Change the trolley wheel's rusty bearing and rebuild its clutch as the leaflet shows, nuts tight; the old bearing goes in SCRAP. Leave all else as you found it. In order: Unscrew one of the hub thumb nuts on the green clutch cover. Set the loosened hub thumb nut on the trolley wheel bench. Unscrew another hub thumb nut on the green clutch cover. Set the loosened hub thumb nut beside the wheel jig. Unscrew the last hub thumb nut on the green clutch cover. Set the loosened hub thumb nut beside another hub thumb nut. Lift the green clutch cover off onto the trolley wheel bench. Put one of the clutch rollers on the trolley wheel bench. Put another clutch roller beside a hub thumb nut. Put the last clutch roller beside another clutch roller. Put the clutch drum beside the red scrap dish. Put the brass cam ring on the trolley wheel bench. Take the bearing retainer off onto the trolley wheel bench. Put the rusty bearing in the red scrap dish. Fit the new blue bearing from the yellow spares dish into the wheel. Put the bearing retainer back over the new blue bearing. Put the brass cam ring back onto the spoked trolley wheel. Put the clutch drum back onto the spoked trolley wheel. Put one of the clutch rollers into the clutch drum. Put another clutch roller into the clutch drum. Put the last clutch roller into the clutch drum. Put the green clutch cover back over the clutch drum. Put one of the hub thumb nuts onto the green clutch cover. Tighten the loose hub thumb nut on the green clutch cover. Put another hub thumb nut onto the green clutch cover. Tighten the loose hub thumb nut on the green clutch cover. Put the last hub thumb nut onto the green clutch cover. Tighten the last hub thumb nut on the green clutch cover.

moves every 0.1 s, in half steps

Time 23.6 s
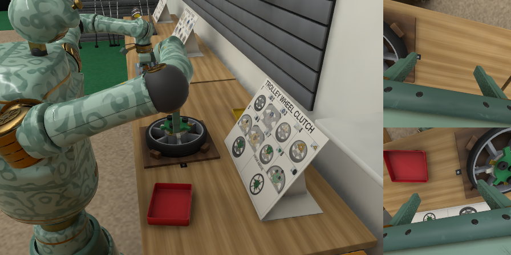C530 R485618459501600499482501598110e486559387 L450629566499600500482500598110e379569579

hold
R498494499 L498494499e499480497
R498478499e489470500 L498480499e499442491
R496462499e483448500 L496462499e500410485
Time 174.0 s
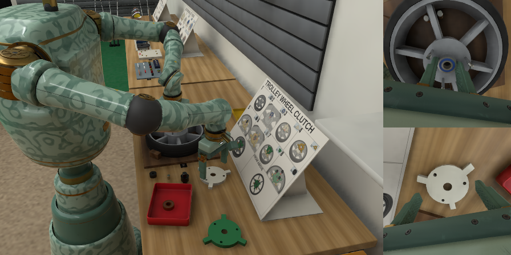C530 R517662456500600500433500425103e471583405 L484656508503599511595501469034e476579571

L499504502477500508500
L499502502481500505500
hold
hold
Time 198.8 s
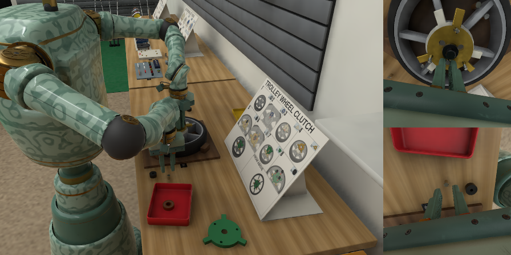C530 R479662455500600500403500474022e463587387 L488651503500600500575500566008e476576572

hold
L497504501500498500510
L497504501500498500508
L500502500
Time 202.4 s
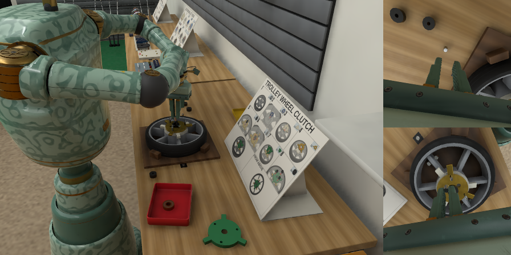C530 R484637504499600499403500525008e473578433 L487658561500600500529500404022e441578610

R507528569501516498500 L499538508500520500500
R503534536501508498500 L500518500500508500500
R502532512
R503520499
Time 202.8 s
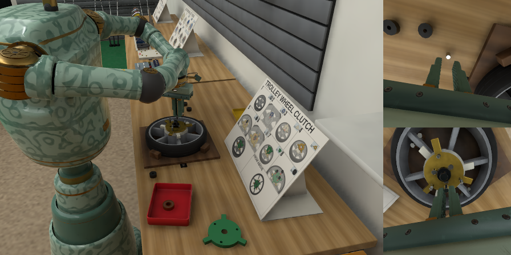C530 R485643514500600499405500532008e470582444 L487664562500600500520500402022e441580610

hold
hold
L498500499
hold
hold
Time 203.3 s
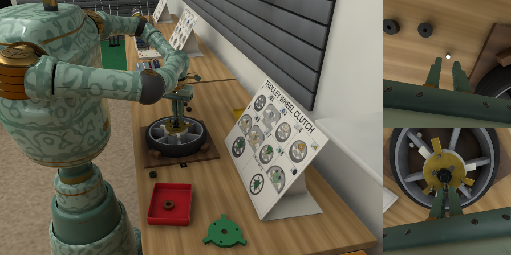C530 R486644514500600499405500532008e470583443 L487664562500600500520500402022e441580610

hold
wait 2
R500504500
R500508500
R498512499
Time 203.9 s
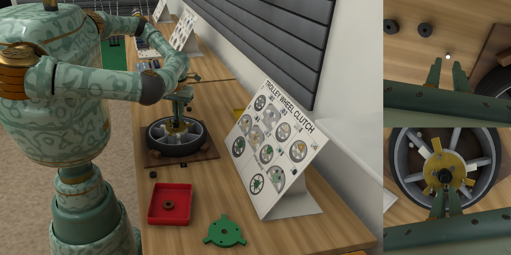C530 R486645514500600499405500532008e469583444 L487664562500600500520500402022e441580610

R497514497
R497516497
R499514497
R500512500
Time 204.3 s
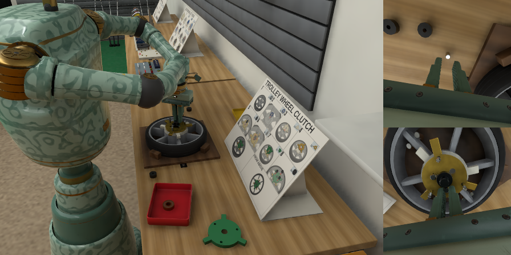C530 R485649513500600499405500532008e469585443 L487664562500600500520500402022e441580610

R500512500
hold
hold
hold
R500506500500500500510
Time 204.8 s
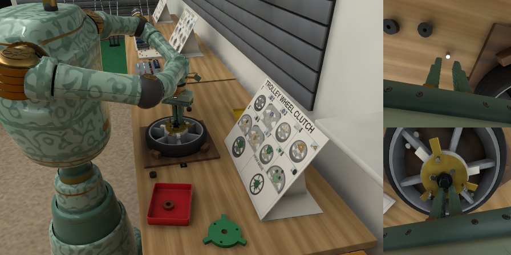C530 R485649514500600499405500532008e469586444 L487664562500600500520500402022e441580610

R500506500500500500508
hold
hold
hold
hold
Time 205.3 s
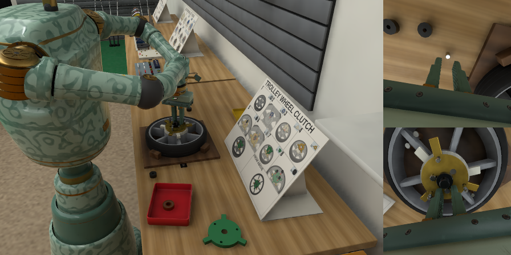C530 R486650514500600499405500532016e469586444 L487664562500600500520500402022e441580610

L502512501
L502524501
L500524500
L500518500
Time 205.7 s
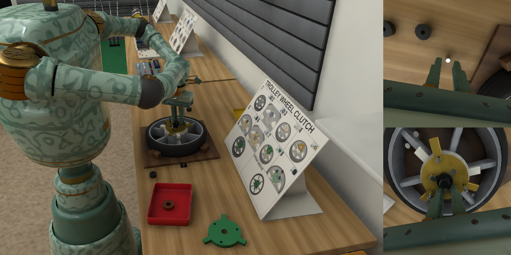C530 R486650514500600499405500532016e469586444 L487668562500600500520500402022e442582609

hold
L498502499
hold
hold
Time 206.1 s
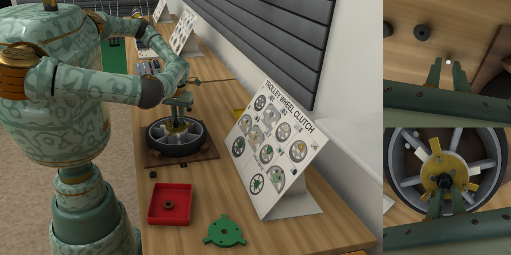C530 R486650514500600499405500532016e469586444 L487669562500600500520500402022e442582609

L500498500500500500478
hold
hold
hold
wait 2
